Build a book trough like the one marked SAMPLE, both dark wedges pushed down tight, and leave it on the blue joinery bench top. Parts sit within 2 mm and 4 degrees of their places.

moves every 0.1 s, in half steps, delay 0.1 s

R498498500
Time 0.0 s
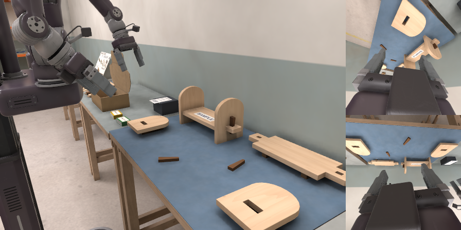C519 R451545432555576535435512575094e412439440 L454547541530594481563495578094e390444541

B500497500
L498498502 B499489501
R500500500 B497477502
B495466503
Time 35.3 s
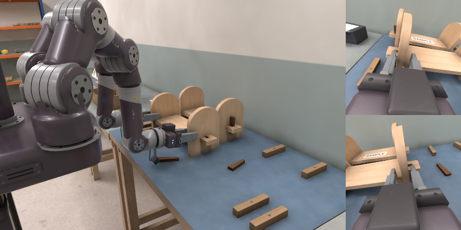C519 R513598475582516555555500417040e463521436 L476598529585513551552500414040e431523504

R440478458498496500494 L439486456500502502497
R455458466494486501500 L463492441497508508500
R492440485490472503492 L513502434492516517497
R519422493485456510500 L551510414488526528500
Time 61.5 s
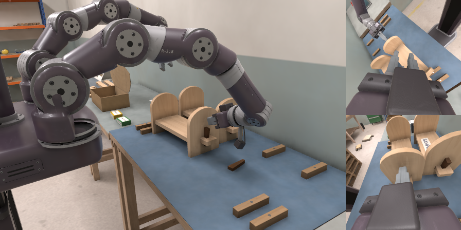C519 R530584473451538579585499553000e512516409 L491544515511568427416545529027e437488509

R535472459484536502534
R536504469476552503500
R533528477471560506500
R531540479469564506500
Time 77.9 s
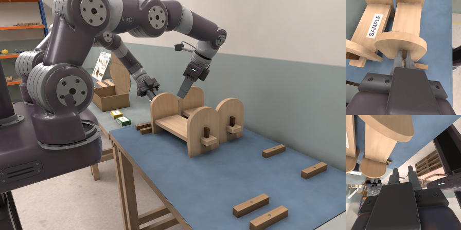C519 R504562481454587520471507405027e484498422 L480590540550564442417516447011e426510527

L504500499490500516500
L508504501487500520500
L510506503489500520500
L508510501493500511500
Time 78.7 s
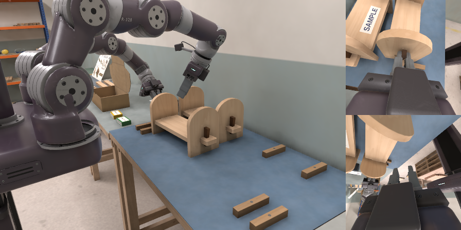C519 R504562481454587520471507405027e484498422 L482592541540565435415499447011e430518529

hold
L499512496500500500500
L499522496
L499520496
L499510496500500500510
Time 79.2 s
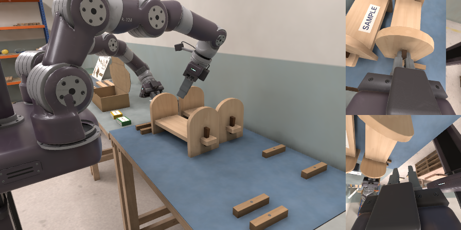C519 R504562481454587520471507405027e484498422 L482594541540565435415499447011e430520529

L499504496500500502507
hold
hold
R497498496
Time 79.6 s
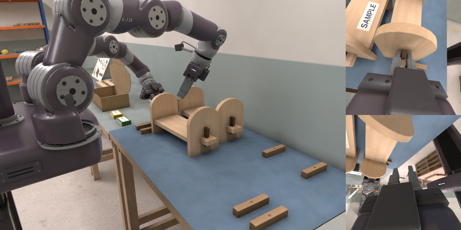C519 R504562481454587520471506405027e484498422 L482596541539565435415498447018e430521529

hold
hold
hold
L499486496491500491500
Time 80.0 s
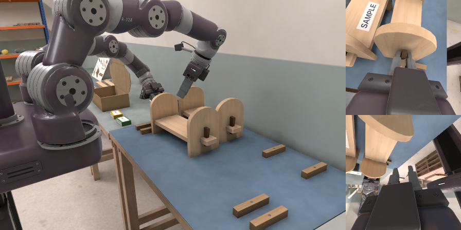C519 R504562481454587520471507405027e483498422 L482596541539565435415498447018e430521529

L499472496480500485500
L499464496471500480500
L499460496467500478500
L499464496471500480500
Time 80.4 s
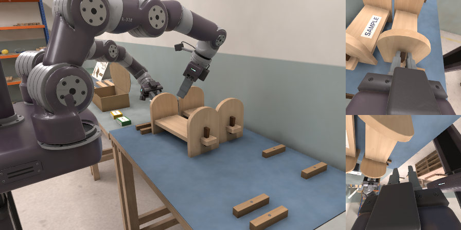C519 R504562481454587520471507405027e483498422 L482591541545550426415499447018e428526531

L499472496478500485500
L499482494487500492500
L497492494495500497482
hold
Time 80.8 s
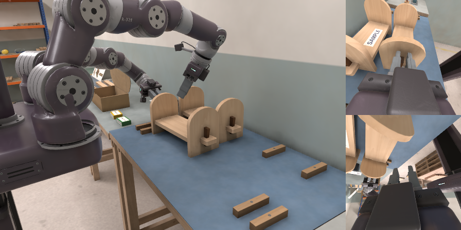C519 R504562481454587520471507405027e483498422 L482586541549535420415499447018e426533533

hold
hold
hold
L501504496
L501510494
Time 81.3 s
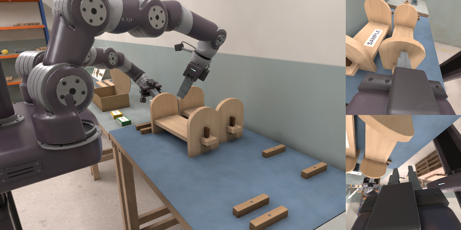C519 R504562481454587520471507405027e484498422 L482586541549535421415499447000e426534533

L501516494
L501516494
L501520492
L501522492
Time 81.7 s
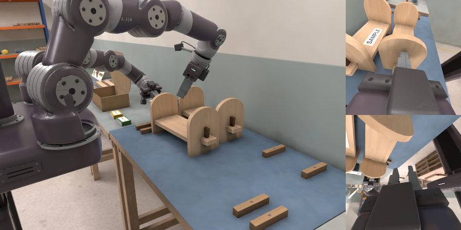C519 R504562481454587520471507405027e484498422 L482589540550535420415499447000e426537533

L503518494
L501514494
hold
hold
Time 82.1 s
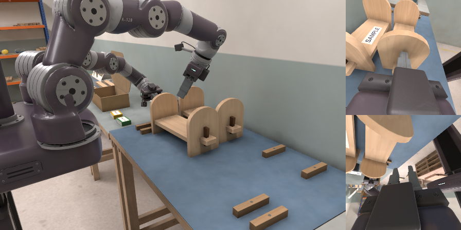C519 R504562481454587520471507405027e484498422 L483591540550535420415499447000e427539532

hold
hold
R483490478 L495492505
R464478457 L484476516500500502514
R447468439 L469452525
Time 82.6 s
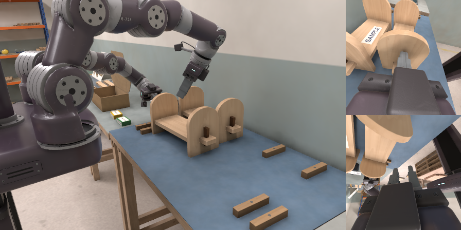C519 R503562480454587520471507405027e482497421 L483591541549535420415499447000e426539533

R442466433 L453438525502500500532
R449472440 L443430522
R463478455 L439432523500500500513
R480488474 L448442519
